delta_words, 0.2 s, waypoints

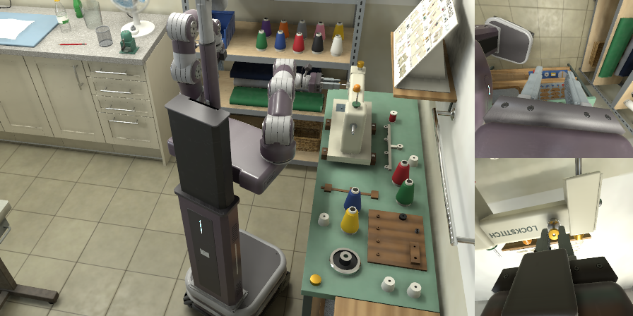R 392 1187 1776, 98 0 -21, 21 0 98, 19. L -129 1091 1763, 5 99 13, 36 -14 92, 44. Base. Camera 1418, -3 67 74, 100 4 0

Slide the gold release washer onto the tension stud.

R right 10 near 3 close 19 L right 0 tipaway 0 B500500500
